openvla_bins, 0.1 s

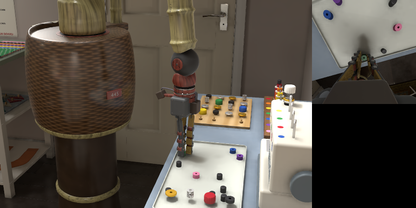R 85 139 1325, 0 94 33, -48 29 -83, 18. Base. Camera 608, -1 -94 -34

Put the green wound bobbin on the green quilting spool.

131 121 129 128 126 128 25 128 128 128
